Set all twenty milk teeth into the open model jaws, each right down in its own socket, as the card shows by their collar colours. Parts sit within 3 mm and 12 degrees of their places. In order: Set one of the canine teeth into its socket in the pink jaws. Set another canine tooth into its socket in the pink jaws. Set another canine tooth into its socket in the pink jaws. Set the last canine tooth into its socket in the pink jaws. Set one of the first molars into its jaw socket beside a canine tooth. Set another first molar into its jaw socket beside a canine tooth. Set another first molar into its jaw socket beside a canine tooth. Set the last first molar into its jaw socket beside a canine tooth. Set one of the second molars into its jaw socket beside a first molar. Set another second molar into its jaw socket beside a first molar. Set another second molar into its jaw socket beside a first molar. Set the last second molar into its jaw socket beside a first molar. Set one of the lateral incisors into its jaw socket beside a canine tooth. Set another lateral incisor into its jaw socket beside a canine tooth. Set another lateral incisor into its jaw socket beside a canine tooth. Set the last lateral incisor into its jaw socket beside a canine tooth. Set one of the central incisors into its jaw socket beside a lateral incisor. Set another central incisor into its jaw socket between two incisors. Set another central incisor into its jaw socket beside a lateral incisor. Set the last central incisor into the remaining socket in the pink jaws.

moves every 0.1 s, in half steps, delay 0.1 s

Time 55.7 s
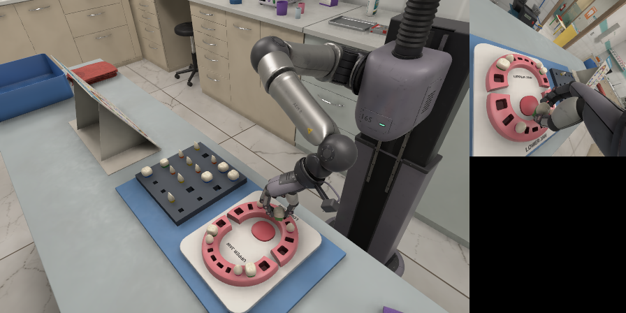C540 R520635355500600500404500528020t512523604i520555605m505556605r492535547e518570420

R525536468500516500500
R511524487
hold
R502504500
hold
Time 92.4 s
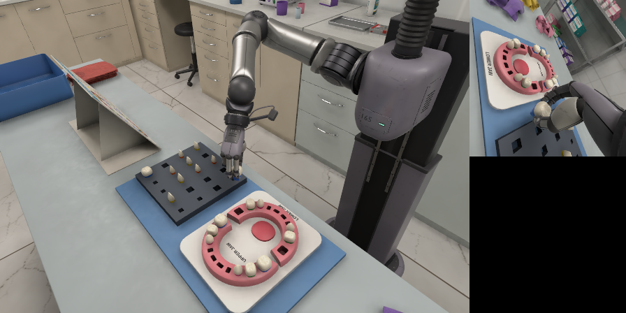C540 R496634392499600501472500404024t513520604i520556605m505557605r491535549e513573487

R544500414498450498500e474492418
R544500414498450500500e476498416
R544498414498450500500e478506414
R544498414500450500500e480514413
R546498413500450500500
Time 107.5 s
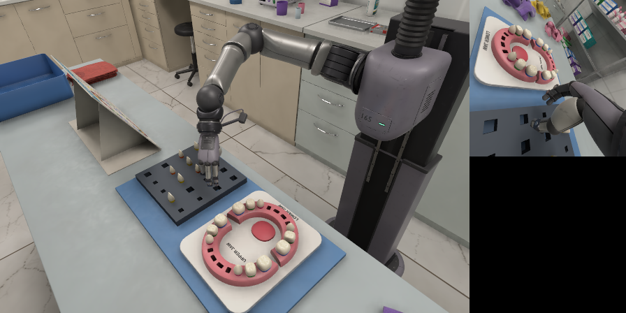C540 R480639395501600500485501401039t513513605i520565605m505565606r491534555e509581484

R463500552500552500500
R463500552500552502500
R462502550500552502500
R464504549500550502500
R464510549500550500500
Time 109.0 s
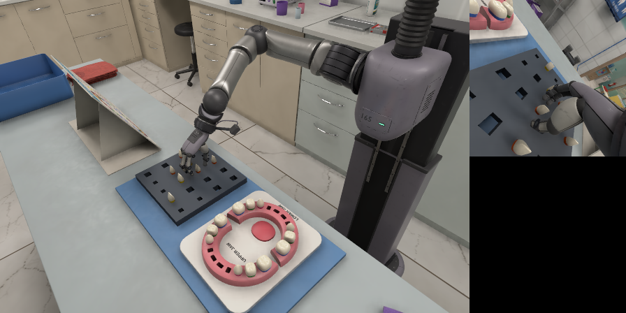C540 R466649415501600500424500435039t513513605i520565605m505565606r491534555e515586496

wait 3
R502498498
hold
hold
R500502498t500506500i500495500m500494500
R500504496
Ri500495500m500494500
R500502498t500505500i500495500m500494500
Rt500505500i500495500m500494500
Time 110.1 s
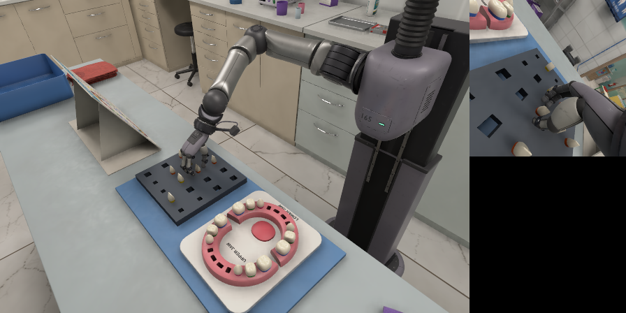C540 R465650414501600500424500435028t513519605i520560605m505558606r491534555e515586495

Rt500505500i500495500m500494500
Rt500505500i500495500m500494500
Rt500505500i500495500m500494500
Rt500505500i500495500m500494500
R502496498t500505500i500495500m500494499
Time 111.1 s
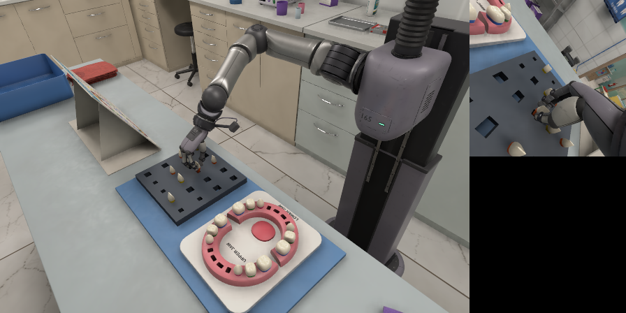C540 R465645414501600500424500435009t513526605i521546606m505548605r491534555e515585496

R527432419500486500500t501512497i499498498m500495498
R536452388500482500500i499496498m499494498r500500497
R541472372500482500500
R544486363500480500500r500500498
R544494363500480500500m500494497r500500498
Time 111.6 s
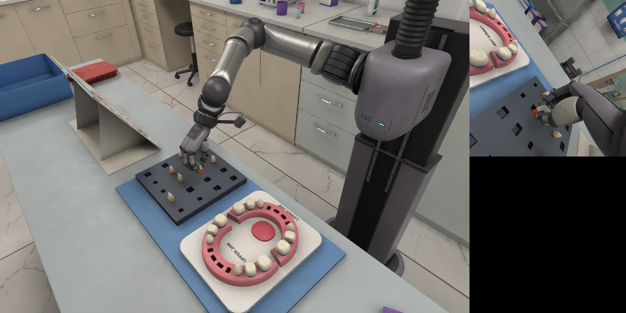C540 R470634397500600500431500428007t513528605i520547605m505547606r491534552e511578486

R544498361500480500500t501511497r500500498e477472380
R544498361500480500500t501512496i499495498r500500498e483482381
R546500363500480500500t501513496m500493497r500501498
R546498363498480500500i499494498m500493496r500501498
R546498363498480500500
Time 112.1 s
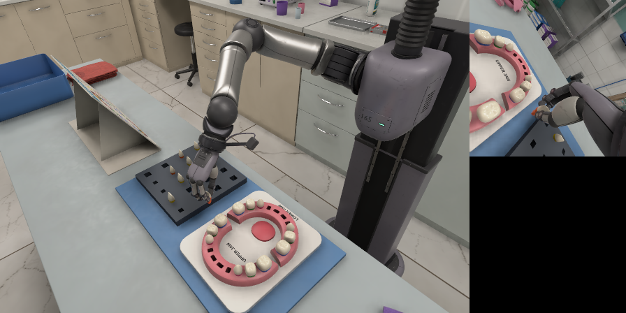C540 R478634370501600501441501419006t513528605i520547605m505547606r491534549e506571462

R546498363498482500500r500501498
R546500363498482500500e515520380
R544504365498482502500
R539516378498482502500
R535528398498484502500
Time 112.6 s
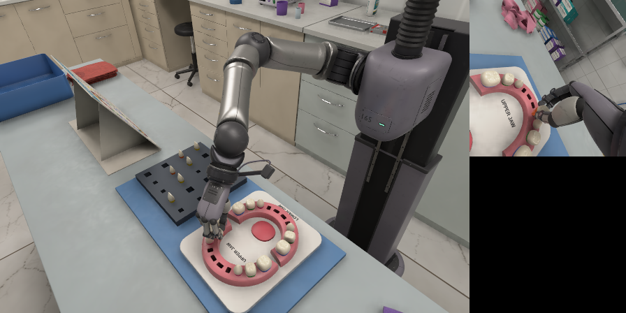C540 R486635343501600500452501412006t513528605i521547605m506547605r491536547e508573438

R524534432500488500500
R514532461
R507520483
R504510496
hold
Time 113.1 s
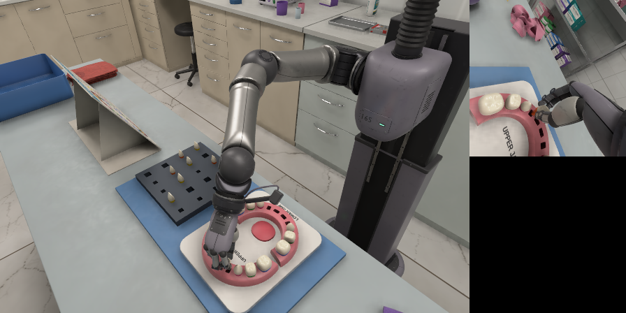C540 R489640332501600501458501409006t513528605i521547605m506547605r491536547e512579425

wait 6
R502498502
hold
hold
hold
R504498500498498502500
R504500498497496506500
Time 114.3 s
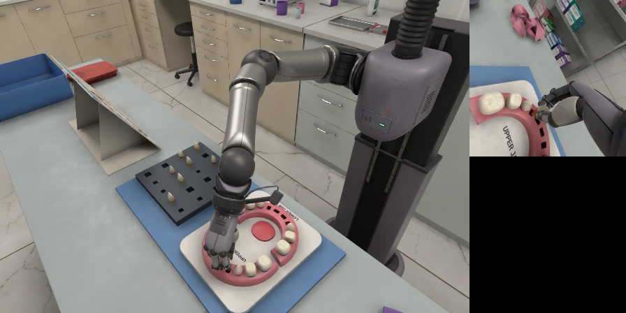C540 R489641332501600500458501409006t513528605i521547605m506547605r491536547e512579425

R504504498495492511500
R504508498497494510500
R506510499
R504512500498498504500
R504514500
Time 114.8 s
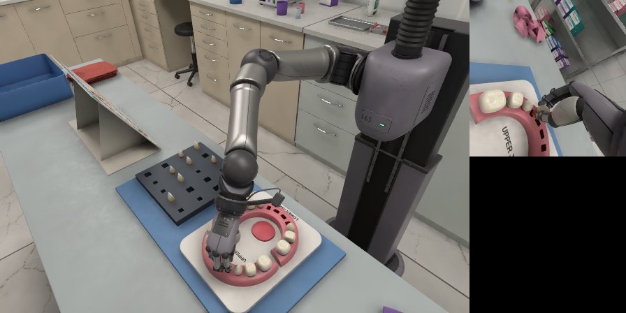C540 R489642332495600498461497408006t513528605i521547605m506547605r491536547e512579425

R502514500
R504514500
R502514500
R502514500
R502514500
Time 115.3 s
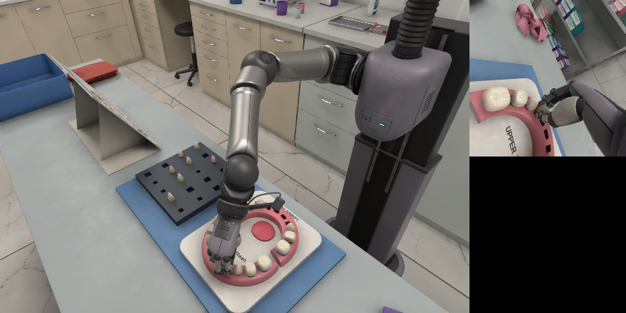C540 R490645332495600498461496408006t513528605i521547605m506547605r491536547e512580425

Re498510498
hold
hold
hold
hold
R502500500t500508498i499497499m499495498
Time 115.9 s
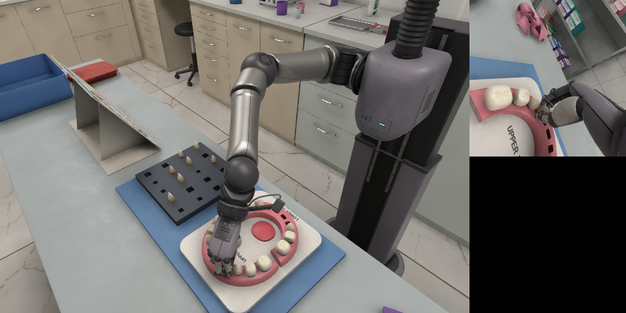C540 R490646332495600498461496408006t513528605i521547605m506547605r491536547e511581425

R502498500t500501500i500499500m500499500
R502496500t500499500i500501500m500501500
R502494500t500498500i500503500m500503500
R502482500t500497500i500504500m500504500
R498468504t500495500i500507500m500507500r500500501
R487460529500506500500t500494499i500509500m500509500r500499504
R469462561500510498500r500499504e479476558
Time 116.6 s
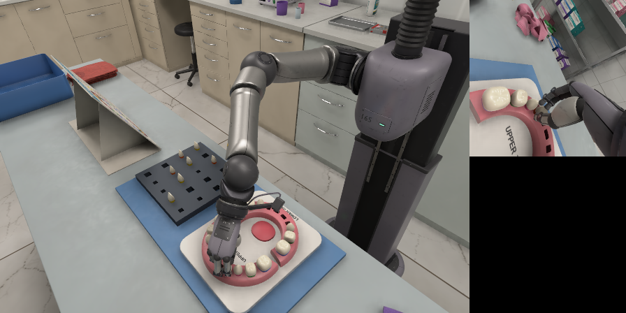C540 R489644332495600498461496408015t513524605i521552605m506552606r491536547e511580425

R452472593502516498500i499504500r500499505e473474583
R442484612502518498500r500499505e473478599
R437492622502520498500e475484605
R437496626500520498500t499500500
R437498626500522496500r500500501
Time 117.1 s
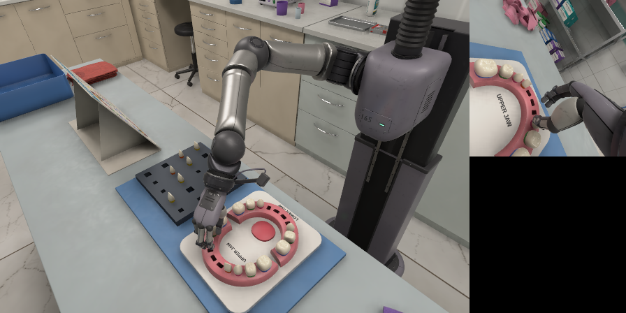C540 R481640348496600499453497412026t513520604i520558605m505559606r491534554e507575440

R437498626502520498500
R435498626502520498500e495506601
R435500626502520498500e499512600
R435500626502522498500e503518596
R435498626502522496500
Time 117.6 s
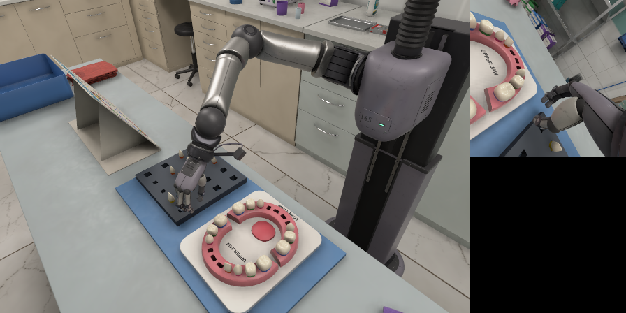C540 R468639373497600499441498419027t512519604i520558605m505559606r491534555e505575461

R435498624502520498500
R435500626502520498500
R435504626500520498500
R439512622500520498500
R447528605500520498500
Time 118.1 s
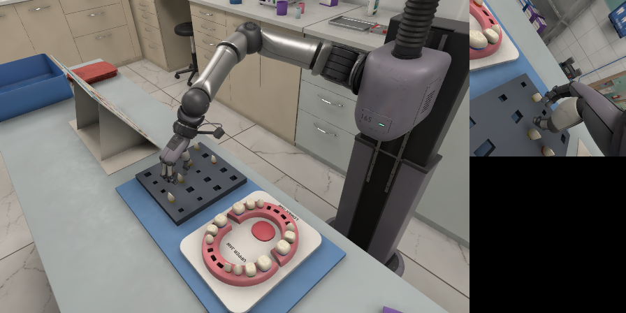C540 R455640398499600500430499428026t512519604i520558605m505559606r491534555e508578478

R457546582502516498500
R474552551
R486548525502506500500
R497532508
hold
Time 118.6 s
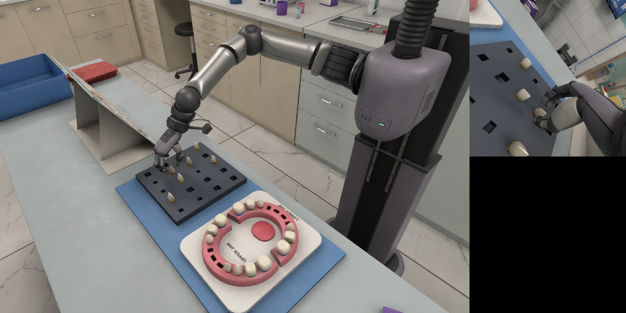C540 R447648414501600500424500436026t512519604i520558605m505559606r491534555e509582485

hold
hold
hold
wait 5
R502500498t500505500i500495500m500494500
R502502500
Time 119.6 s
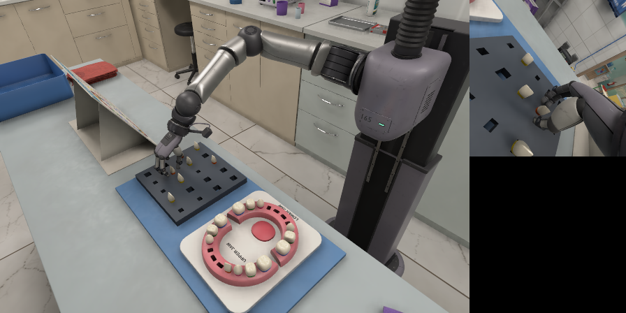C540 R446650414500600500423500436026t512520604i520558605m505559606r491534555e509583484

Rt500505500i500495500m500494500e498508500
Rt500504500i500495500m500494500
Rt500504500i500495500m500494500
R502496498t500504500i500495500m500494500
R502484500t500502500i500495500
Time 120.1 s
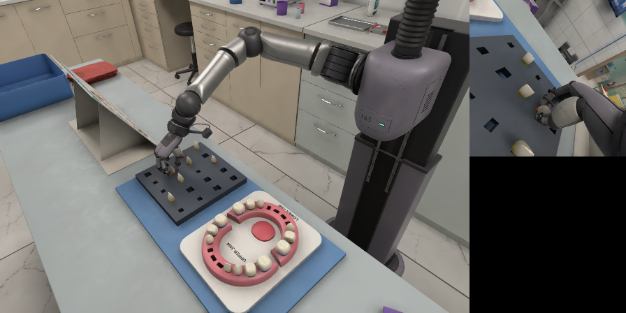C540 R446650414500600500423500436011t513526605i520550605m506549606r491534555e509583484

R502466500t500499500i500494500m500499499
R502436498500504500500t500502500i500498500m500497499
R505410491500508500500t501508498i499498499m499495498
R521404462500514500500t501512497m499494498r500500498
R537412426500518500500i499497499e495460466
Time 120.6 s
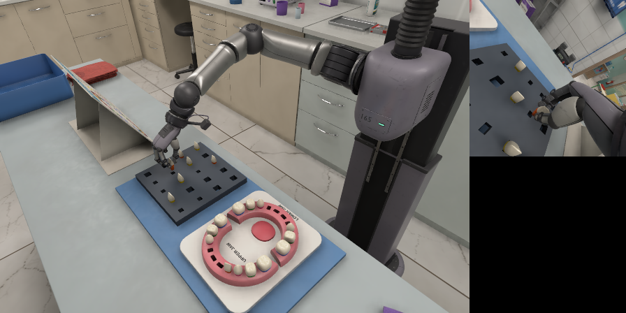C540 R446641414500600500421500438008t513526605i520547606m505547606r491534555e510581485

R554436393500520500500i499495498m500494498r500500497
R563460374500522500500
R568480363500522500500t500511497i499494498m500493497r500500498
R570492361500522500500t501512496r500500498e490460386
R569498359500522500500t501514496i499494498r500500498e495470376
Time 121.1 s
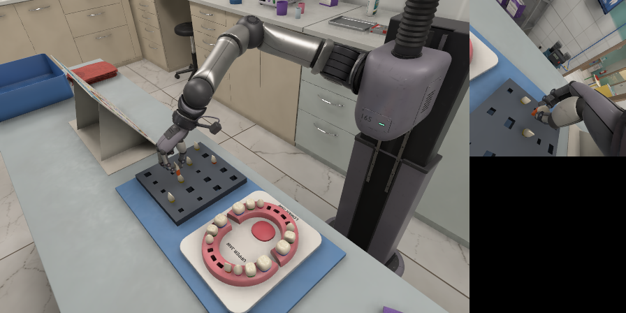C540 R457630392501600500414501450007t513527605i520547606m505547606r491534552e508573474

R569500359500522500500r500500498e500480369
R571498359500522500500t500513496m499493496r500501498
R572500361498522500500
R572502361498522502500
R570512365498522502500r500501498
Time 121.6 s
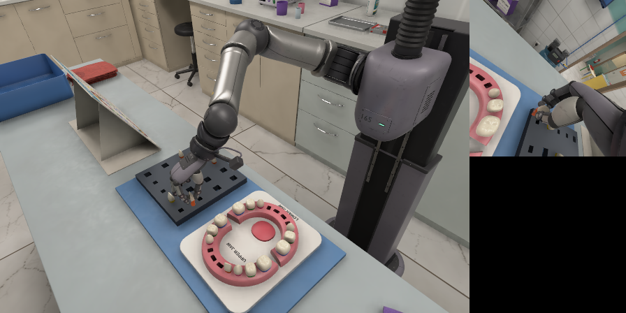C540 R469630365501600500407501463006t513528605i520547606m505547606r491535549e508568448

R562530382500520502500e537528372
R550550405500518500500
R533554441
R517548470
R507530491
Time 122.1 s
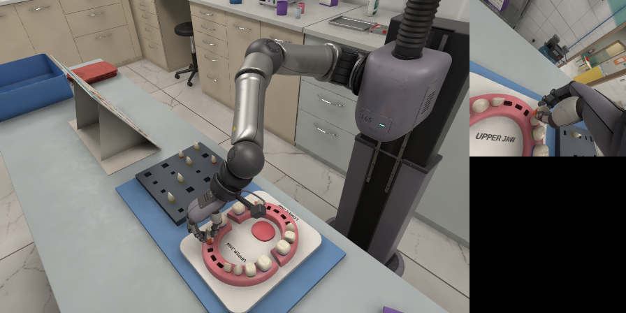C540 R479638345501600501403501475006t513528605i520547606m505547606r491535547e514572424

hold
hold
hold
hold
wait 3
R502498502
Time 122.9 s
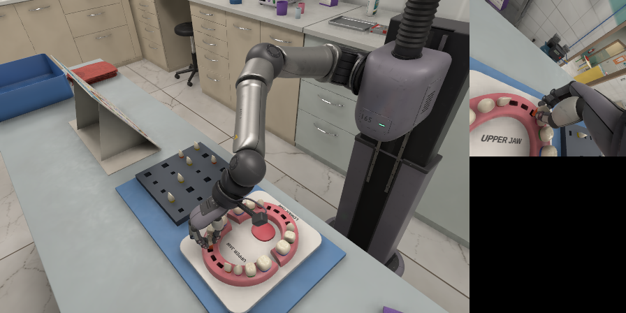C540 R479641344501600500403501475006t513528605i520547606m505547606r491535547e515574422

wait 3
R502498500500498502500
R502500500497488506500
R502504500495478512500
R502508500495480512500t499513496i498493497m500493497r500501500
R504510500
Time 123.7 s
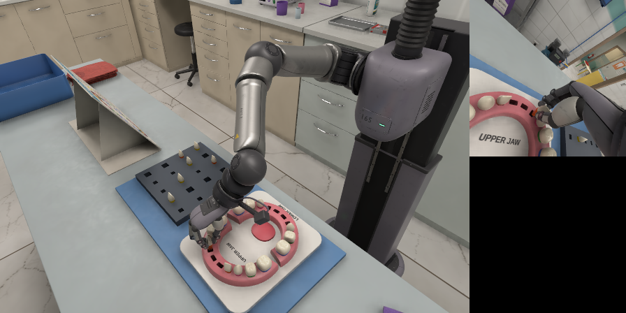C540 R479641344497600499405497469006t513528605i520547606m505547606r491535547e514574423

R502512500
R502512500
R502514500
R502514500
R502514500t501510497i500496499m500495498
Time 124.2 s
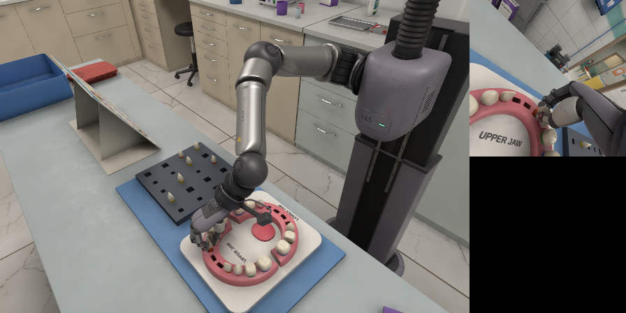C540 R479644344494600498406494465006t511528605i519546605m505547606r491536547e514574424

R502514500
R502512500
Rm500494497
hold
hold
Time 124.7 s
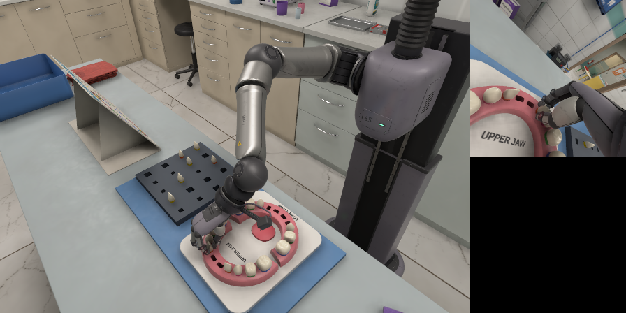C540 R479646344494600498406494466007t512528605i520546606m505547606r491536547e514575423

R502498502t500505499i499498499m500497499
R502496502t499500500i499500500m499500500
Rt500498500i500502500m500501500
R502494500t500497500i500503500m500503500
R502482500t500496500i500504500m500504500
